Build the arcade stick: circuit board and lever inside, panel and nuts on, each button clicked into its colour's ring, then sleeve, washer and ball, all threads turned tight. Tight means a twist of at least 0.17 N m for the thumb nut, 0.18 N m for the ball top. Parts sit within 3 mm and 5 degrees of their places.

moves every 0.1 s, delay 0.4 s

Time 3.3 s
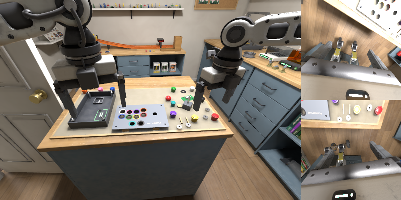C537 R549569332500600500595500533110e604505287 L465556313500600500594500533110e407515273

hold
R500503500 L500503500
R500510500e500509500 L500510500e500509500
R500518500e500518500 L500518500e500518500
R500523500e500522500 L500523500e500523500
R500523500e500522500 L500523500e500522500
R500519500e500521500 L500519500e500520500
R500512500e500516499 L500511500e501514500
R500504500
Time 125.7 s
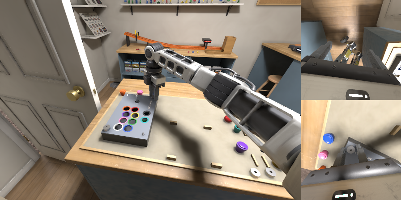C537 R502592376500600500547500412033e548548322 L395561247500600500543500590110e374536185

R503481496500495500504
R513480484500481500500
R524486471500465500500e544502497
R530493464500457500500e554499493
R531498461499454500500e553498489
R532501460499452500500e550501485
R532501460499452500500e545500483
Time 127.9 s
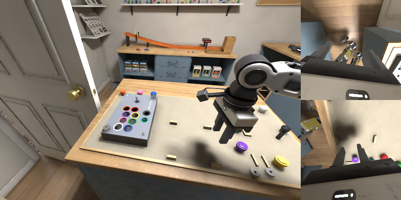C537 R554585312500600500494500600037e617536278 L395561247500600500543500590110e374536185

hold
B499500495
B499500482
R501500500 B500500464
L501500501 B501500449
R501500500 B500500441
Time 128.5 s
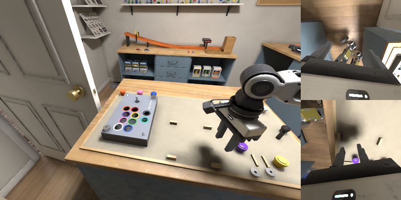C537 R555589309500600500485500599037e619534274 L395561247500600500543500590110e374536185

L500500501 B500500441
B500500449
B500500464
B500500483
R499500500 L500500498
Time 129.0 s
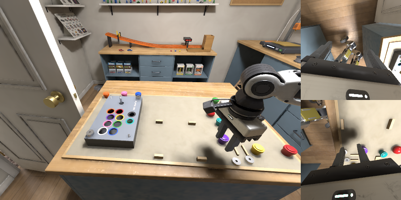C537 R556589309500600500485500599037e619534274 L395561248500600500543500590110e374536185

hold
hold
hold
R499506500
R498511500
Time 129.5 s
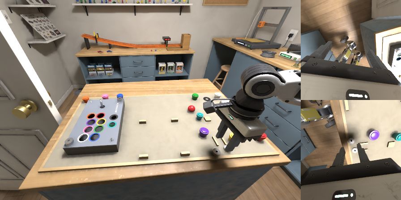C537 R555589309499600500485500599037e619534274 L395561248500600500543500590110e374536185

R499512500
R500510500
R500506501
hold
hold
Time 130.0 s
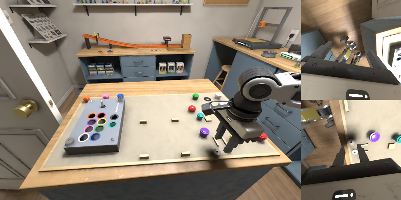C537 R555591309500600500485500599037e619534275 L395561247500600500543500590110e374536185

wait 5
R499500500
hold
hold
hold
R500507501
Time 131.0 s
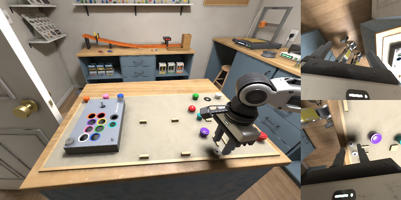C537 R555594310500600500485500599037e618535275 L395561247500600500543500590110e374536185

R499515501
R499519501
R500518500
R501514500
R500509500
hold
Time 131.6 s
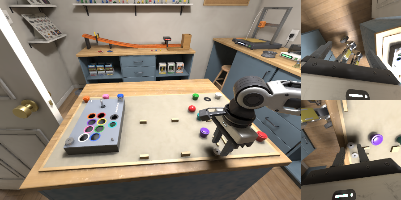C537 R554597310500600500485500599037e618536276 L395561247500600500543500590110e374536185

hold
R500500500500500500478
hold
hold
hold
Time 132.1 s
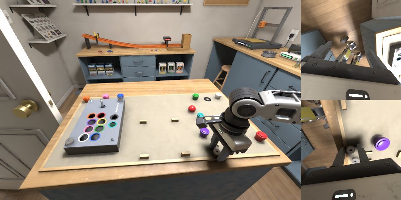C537 R554604310500600500485500599037e618537277 L395561247500600500543500590110e374536185

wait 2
R500490500500499500504
R499478500
R494465500500495500500
R487457501500488500500
R476458502500477499500
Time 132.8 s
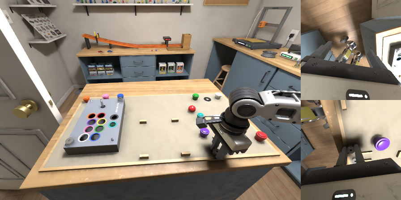C537 R554604310500600500485500599022e618537277 L395561247500600500543500590110e374536185

R465466502499467499500
R456478503499459500500e463518552
R451489503500454500500e457515551
R449496503500453500500e454507546
R449499503500453500500e455496539
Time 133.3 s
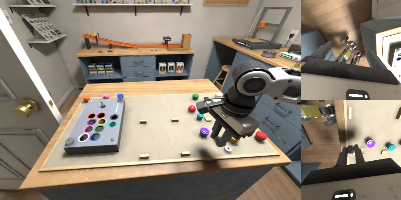C537 R549585310500600501466499594022e615538283 L395561247500600500543500590110e374536185

R450499503500452501500e455487532
R450500503500452501500e456488527
R450500503500453501500e452490523
R450500503500453501500e452489519
R450500503500452501500e452492515
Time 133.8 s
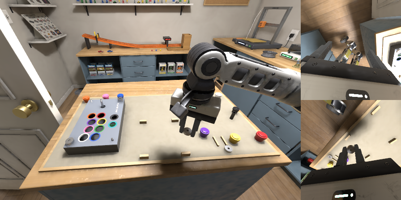C537 R523579312501600499407501538022e592543309 L395561247500600500543500590110e374536185

R450500503500452501500 Le500498499
R450500502500452501500
R450500502501453501500
R452501503501455501500
R457501503500459500500
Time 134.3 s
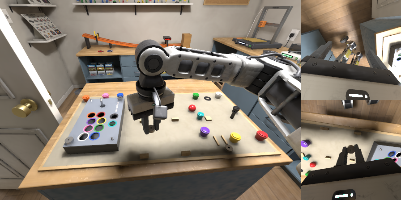C537 R496577314501600499413500451022e566536321 L395560247500600500543500590110e374535186

R472506502500472500500
R487509501500486501500
R496507501500495501500
R499503501
R500501500
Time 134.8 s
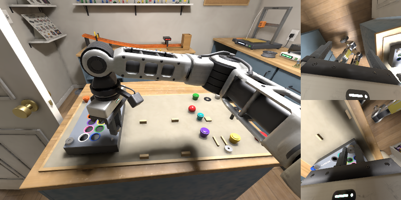C537 R472579315500600500473500404022e540536322 L395561247500600500543500590110e374536185

hold
hold
hold
R501507500
R501515499
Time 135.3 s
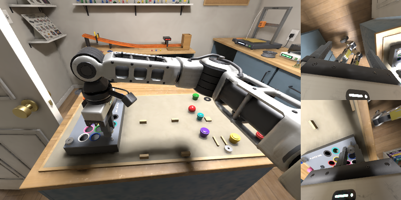C537 R466582315500600500493500400022e537538322 L395561247500600500543500590110e374536185

R501517499
R501515500
R500513500
R500510500
R500506500
hold
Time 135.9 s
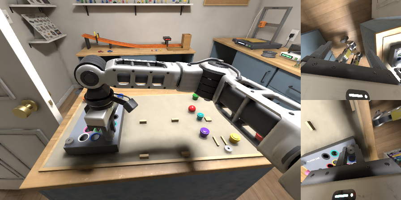C537 R466586315500600500493500400022e537540322 L395561247500600500543500590110e374536185

hold
R500501500500524500500
R500501499500549500500
R500501499500560500500
R500501499500561500500e501501500
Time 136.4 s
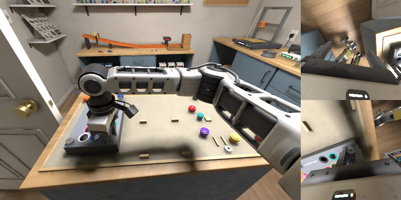C537 R466591315500600500493500400022e538543322 L395561247500600500543500590110e374536185

R500501500500561500500
R500501500500560500500
R500501500500560500500
R500501500500561500500
R500501500500561500500
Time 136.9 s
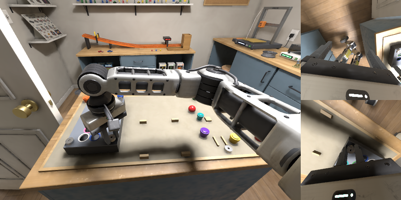C537 R466591315500600500423500436022e538544321 L395561247500600500543500590110e374536185

R500501500500560500500e498504499
R500501500500560500500
R500501501500560500500
R500501501500560500500
R500501501500560500500e499505499
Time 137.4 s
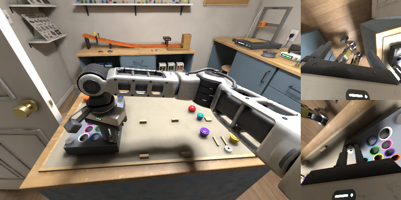C537 R466591315500600500409500542022e537546321 L395561247500600500543500590110e374536185

R500501501500560500500
R501501501500560500500e501496501
R501501501500560500500e502492502
R501501501500560500500
R501501500500560500500
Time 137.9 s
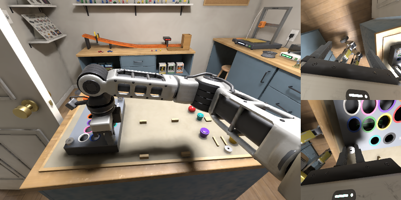C537 R466591315500600500498500600022e536549320 L395561247500600500543500590110e374536185

R501501500500560500500
R501501500500560500500e500499500
R501501500500561500500e502490502
R501501500500561500500
R501501500500560500500
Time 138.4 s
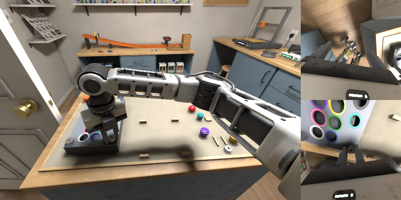C537 R466591316500600500584500555022e537549321 L395561247500600500543500590110e374536185

R501501500500560500500
R501501499500556500500
R501501500500535500500
R501501500500513500500e500500500
hold
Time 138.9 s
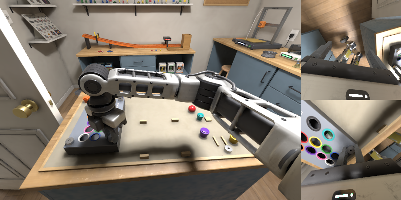C537 R466591316500600500579500439022e537548321 L395561247500600500543500590110e374536185

hold
R500501500500499500510
hold
hold
hold
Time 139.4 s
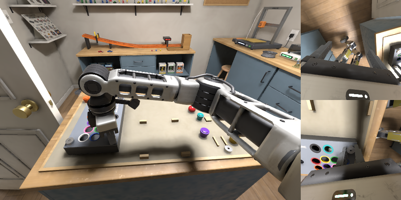C537 R466591315500600500536500407022e537550320 L395561247500600500543500590110e374536185

R500500500500496500500
R500500500500475500500
R499500500500453500500
R499500500500442500500
R499499500500440500500e502490502
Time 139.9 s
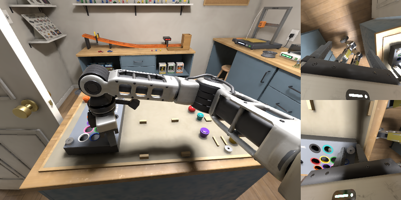C537 R466591315500600500537500407032e537550320 L395561247500600500543500590110e374536185

R500499500500440500500
R500500500500440500500
R500501500500440500500
R500500500500440500500
R500500500500440500500
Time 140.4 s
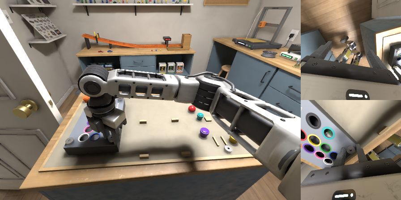C537 R466591315500600500593500462032e537548321 L395561247500600500543500590110e374536185

R500500500500440500500
R500500500500441500500e501493501
R500500500500441500500
R500500500500440500500
R500500500500440500500
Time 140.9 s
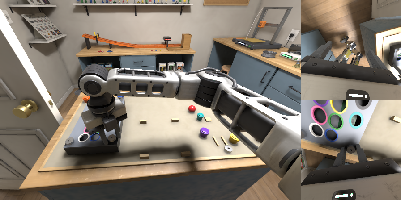C537 R466591315500600500581500558032e537546321 L395561247500600500543500590110e374536185

R500500500500440500500
R500500500500440500500
R500500500501440500500e501493501
R500500500501440500500
R500499500500440500500
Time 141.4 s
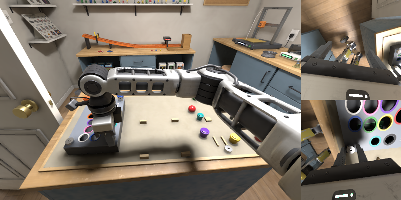C537 R466591315500600499472500596032e538544321 L395561247500600500543500590110e374536185

R500500500500440500500
R500500500500440500500
R500500500500440499500
R500500500500440500500e499496500
R500500500500440500500
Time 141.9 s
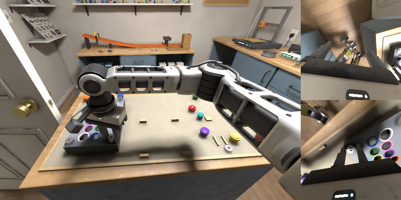C537 R466591315500600500404500528032e538541322 L395560247500600500543500590110e374536185

R500500500500440500500
R500500500500444500484
R500500500500465500500
hold
R500500500500498500500
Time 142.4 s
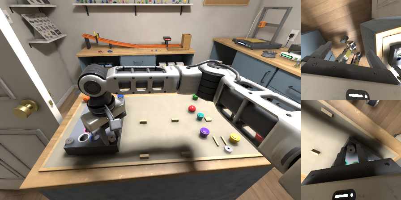C537 R466591315500600500442500418032e538541322 L395561247500600500543500590110e374536185

R500500500500504500500
R500500500500525500500e499498500
R500500500500548500490
R500500500500558500500
R500500500500560500500e500501500
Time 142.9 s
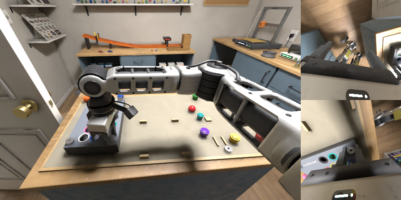C537 R466591315500600500492500400024e538541322 L395561247500600500543500590110e374536185

R500500500500560500500
R500500500500560500500
R500500500500560500500
R500500500500560500500e501501500
R500500500501560500500
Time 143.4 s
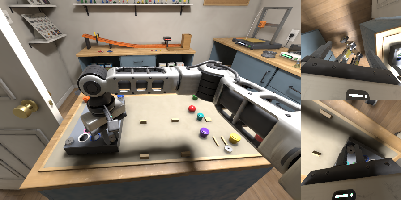C537 R466591315500600500422500437023e538541322 L395561247500600500543500590110e374536185

R500500500501560500500
R501500500500560500500
R501500500500560501500e500501500
R501500500500560500500
R501500500500560500500
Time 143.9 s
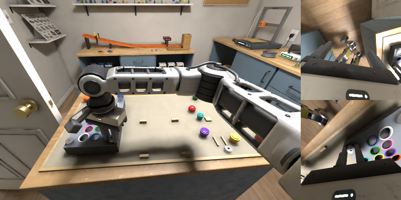C537 R466591315500600500409500543023e537542322 L395561247500600500543500590110e374536185

R501500500500560500500
R501500500500560500500
R501500500500560500500e500501500
R501500500500560500500
R501500500500560500500
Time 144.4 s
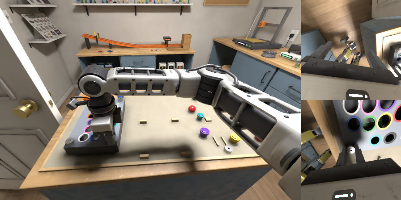C537 R466591315500600500499500600023e538544321 L395561247500600500543500590110e374536185

R501500500500560500500
R501500500500560500500
R500500500500560500500e498504499
R500500500500560500500
R500500500500560500500
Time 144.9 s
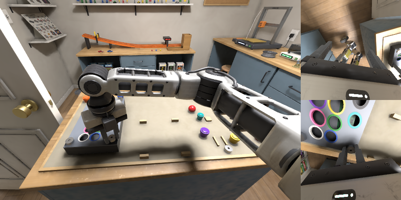C537 R466591315500600500584500554023e537546321 L395561247500600500543500590110e374536185

R500500500500560500500e498504499
R500500500500556500500
R500500500500536500500
hold
hold
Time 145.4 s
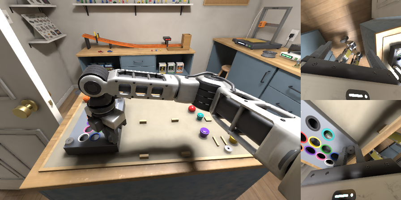C537 R466592315500600500579500439023e537549320 L395561247500600500543500590110e374536185

hold
R500500500500500500510
R500500500500500500508
hold
hold
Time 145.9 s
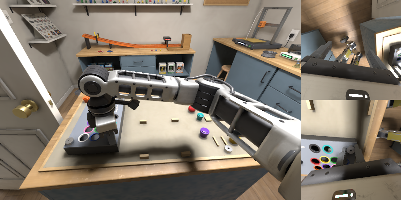C537 R466592315500600500536500407023e537550320 L395561247500600500543500590110e374536185

R500500500500487500500
R500500500500463500500
R500500500500446500500e502491502
R500500500500441500500
R500499500500440500500
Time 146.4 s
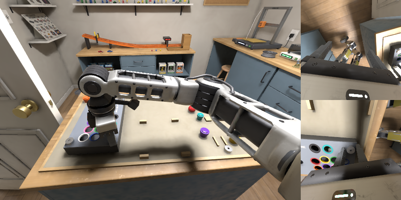C537 R466592315500600500538500408031e537550320 L395561247500600500543500590110e374536185

R500500500500440500500
R500500500500440500500
R500500500500440500500
R500500500500440500500e500493501
R500500500500440500500
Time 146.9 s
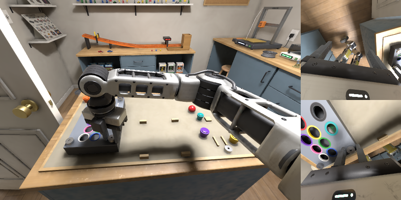C537 R466591315500600500596500472031e537547321 L395561247500600500543500590110e374536185

R500500500500440500500
R500500500500440500500
R500500500501440500500
R500500500501440500500
R500500500500440499500e501493501
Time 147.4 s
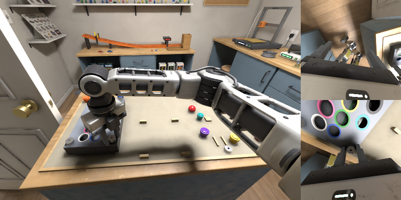C537 R466592315500600500558501581031e538545321 L395561247500600500543500590110e374536185

R500500500500441499500
R500500500500441500500
R500500500500440500500
R500500500500440500500
R500500500500440500500e499496500
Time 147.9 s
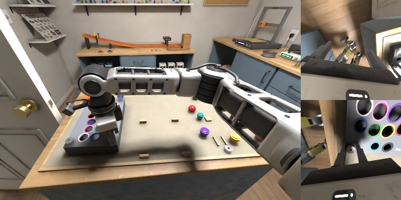C537 R466591315500600500452500588031e538542322 L395560247500600500543500590110e374535185

R500500500500440500500
R500500500500440500500
R500500500500440500500
R500500500500440500500
R500500500500440500500e499496500
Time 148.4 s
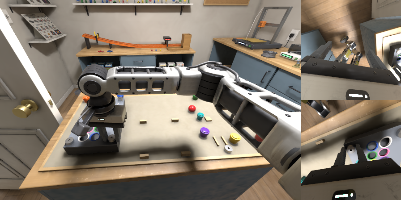C537 R466592315500600500400500495031e538542322 L395561247500600500543500590110e374536185

R500500500500440500500
R500500500500454500484
R500500500500477500500
hold
R500500500
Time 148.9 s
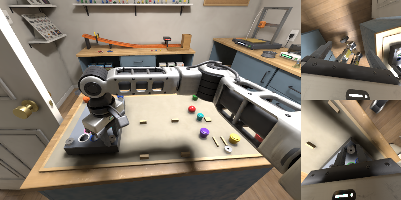C537 R466592315500600500461500408031e538541322 L395561247500600500543500590110e374536185

R500500500500514500500
R500500500500538500500
R500500500500554500500e499500500
R500500500500559500500
R500500500500560500500
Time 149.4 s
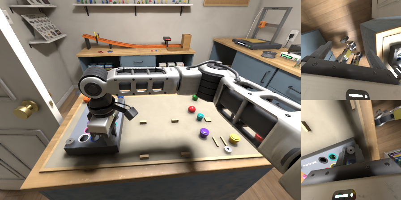C537 R466592315500600500492500400024e538541322 L395562247500600500543500590110e375536185

R500500500500560500500e500501500
R500500500500560500500
R500500500500560500500
R500500500500560500500
R500500500500560500500e501501500
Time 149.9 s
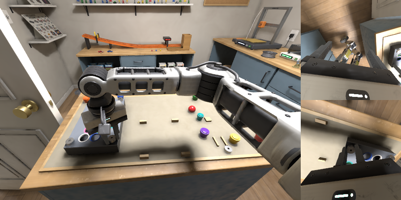C537 R466592315500600500416500447024e538542322 L395561247500600500543500590110e374536185

R501500500500560500500
R501500500500560500500
R501500500500560500500
R501500500500560500500e500501500
R501500500500560500500
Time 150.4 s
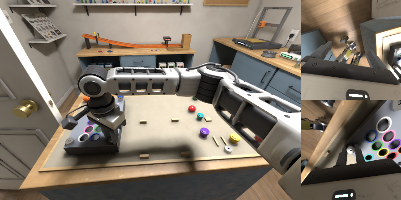C537 R466592315500600500422500562024e538543321 L395561247500600500543500590110e374536185

R501500500500560500500
R501500500500560500500
R501500500500560500500
R501500500500560500500e501501500
R501500500500560500500
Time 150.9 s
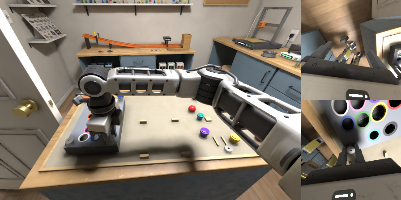C537 R466592315500600500522500598024e538544321 L395561247500600500543500590110e374536185

R501500500500560500500
R501500500500561500500
R500500500500561500500
R500500500500560500500e498504499
R500500500500560500500
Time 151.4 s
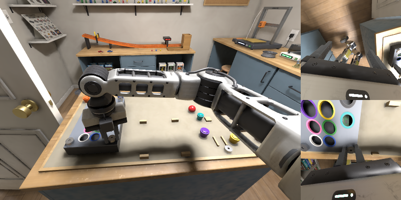C537 R466592315500600500597500523024e538546321 L395561247500600500543500590110e374536185

R500500500500560500500
R500500500500546500500
R500500500500523500500
hold
hold
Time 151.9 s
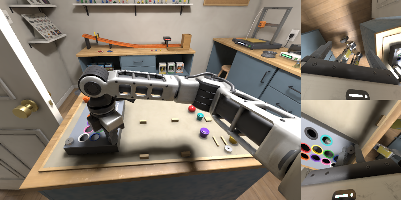C537 R466592315500600500571500429024e537549321 L395561247500600500543500590110e374536185

R500500500500500500510
R500500500500500500508
hold
hold
R500500500500495500500
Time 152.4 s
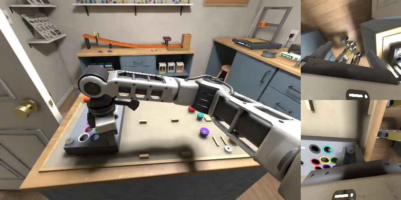C537 R466592315500600500535500406024e537551320 L395561247500600500543500590110e374536185

R500500500500475500500e500495501
R500500500500453500500
R500500500500442500500
R500500500500440500500
R500500500500440500500e502491502
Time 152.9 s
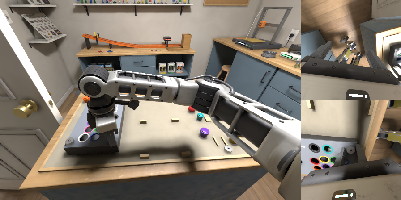C537 R466592315500600500542500409032e537551320 L395561247500600500543500590110e374536185

R500500500500440500500
R500499500500440499500
R500500500500440499500
R500500500500440500500
R500500500500440500500
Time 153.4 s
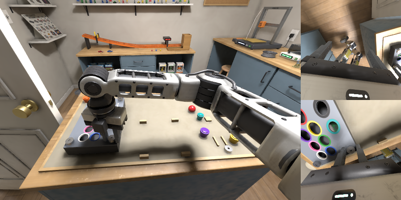C537 R466592315500600500600500493032e537547321 L395561247500600500543500590110e374536185

R500500500500440500500e502493501
R500500500500440500500
R500500500500440500500
R500500500500440500500
R500500500500440499500
